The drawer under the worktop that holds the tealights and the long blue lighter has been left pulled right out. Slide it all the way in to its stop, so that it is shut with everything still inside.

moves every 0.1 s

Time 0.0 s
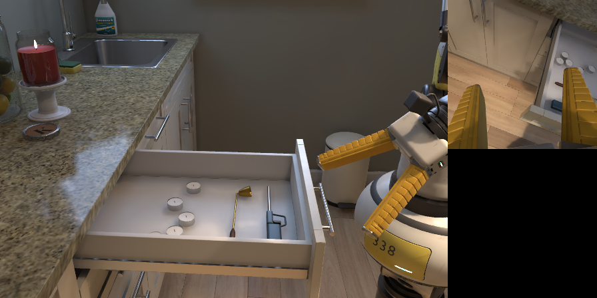C526 R545590390423563494465466587111e625491477

R500500500500500500460
R503508503499503497460
R506521506496507492460
R508529508494509489500
R509531510494510487460
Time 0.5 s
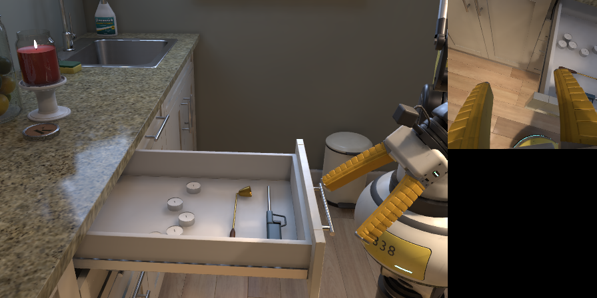C526 R547598392428570497470473592090e624490473

R510531512495510487460
R509532512495511487460
R508531512494511487460
R507529513494510487468
R507528514494510486500
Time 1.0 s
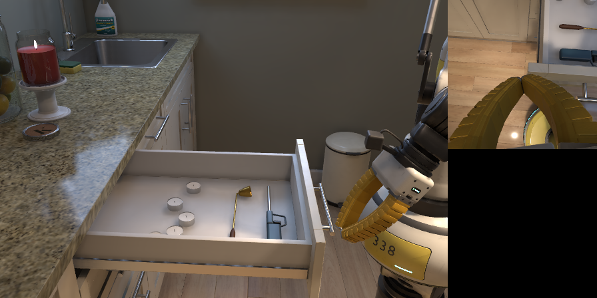C526 R552616399448585500486491599000e621489463

R506528514495511486500
R505528515495511487500
R504527516495510488500
R503525518495510487500
R503524519494511487500
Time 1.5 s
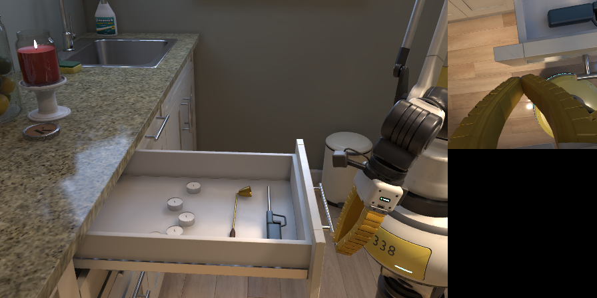C526 R554631408470595498505503600000e613489451

R502520520495511488500
R500515520495509488500
R499510514497506491500
R500504506499503496500
hold
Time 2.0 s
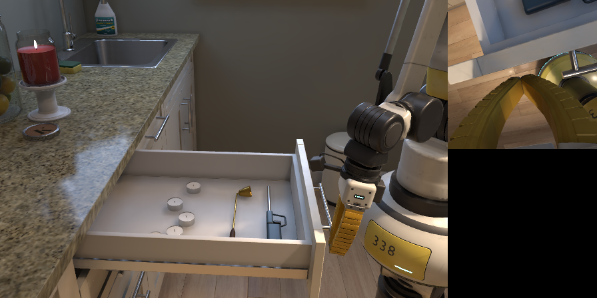C526 R554637415484598494517509598000e604490446

hold
R497500500501500501500
R487501501500500502500
R476501502500500504500
R469501503500500505500
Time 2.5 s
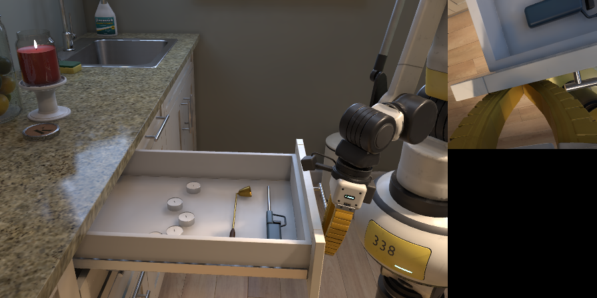C526 R548637416480598494517509598000e601490445

R468502503500501505500
R462503503500501505500
R457504503500500505500
R452505503500500506500
R447505504500501508500
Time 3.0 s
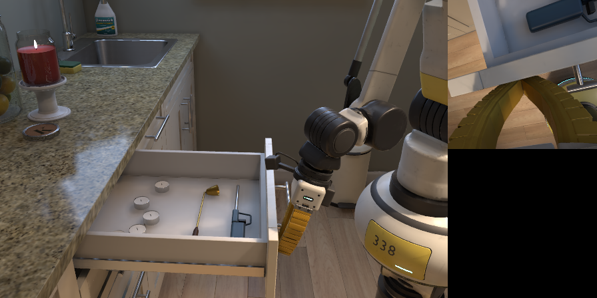C526 R525639417471595493516512598000e590493442

R447505504500501509500
R446505504500501510500
R446505504500500509500
R447505504501500508500
R447505504501501507500
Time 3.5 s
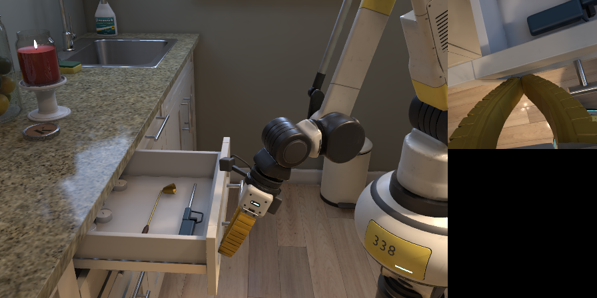C526 R497641420456590494514514598000e575500440

R447505504501501505500
R447505504501500504500
R447506504501500503500
R446505503501501503500
R446505503500501504500
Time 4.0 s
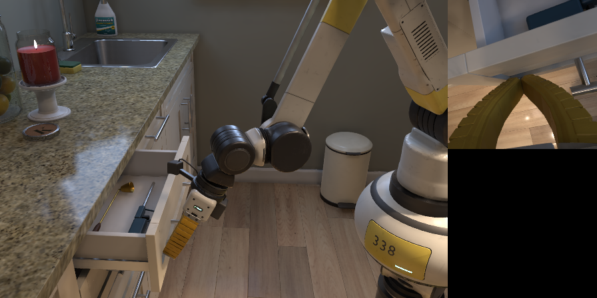C526 R468643422451587495514514598000e561508440

R447505504500501504500
R448506504501500503500
R451505504501500503500
R455504503501501503500
R462504503500501503500
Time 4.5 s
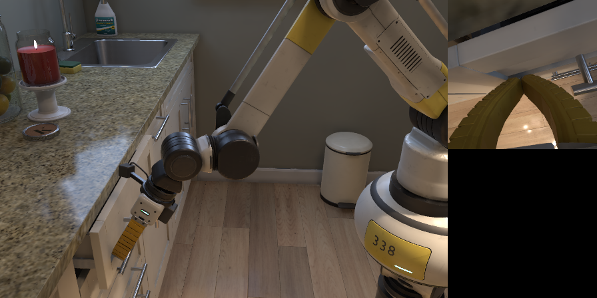C526 R443646424447585496514513598000e550518441

R468503502500500503500
R474502502
R480501501
R485501501
R488501501
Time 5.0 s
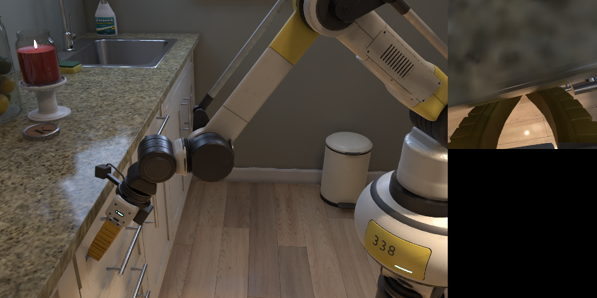C526 R432647425445584496514514598000e544524442

R491500501
R493499500
R494499500
hold
hold
R507499499500501501500
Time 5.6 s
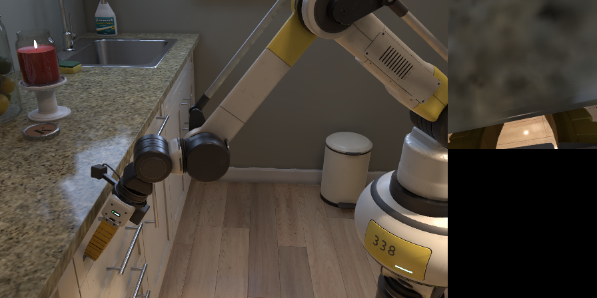C526 R430647425446584496513513598000e543525442

R521498498
R537495497500501499500
R545490497500500497540
R547484496500500495540
R545479496501500493540
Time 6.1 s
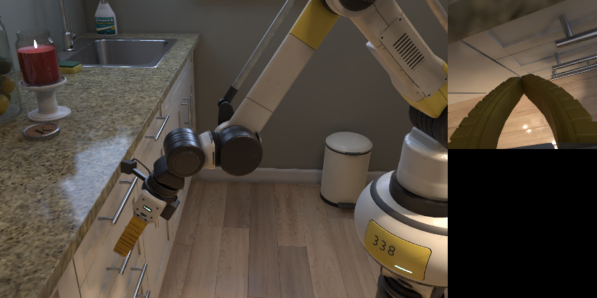C526 R449642423448585496514513598000e553515441

R539477497501500493540
R533477498500500494540
R523481498500500496540
R514487498500500497540
R507494499500500498540
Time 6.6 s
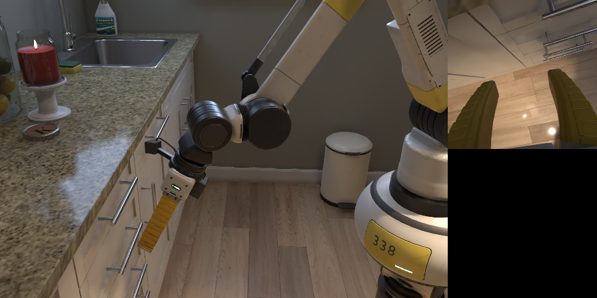C526 R464632422456590497515511598088e566504443

R503498500500500499523
hold
hold
hold
hold
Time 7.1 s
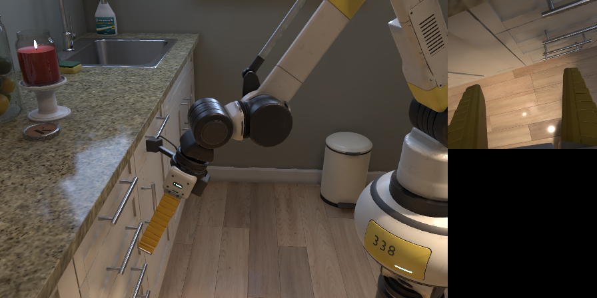C526 R464631422456590497516511598111e567504443

hold
hold
hold
hold
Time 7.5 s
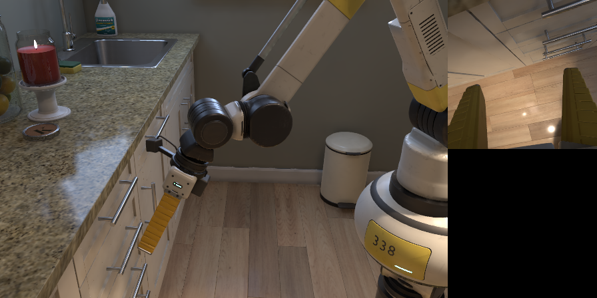C526 R464631422456590497516511598111e567504443

hold
hold
hold
hold
hold
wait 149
done
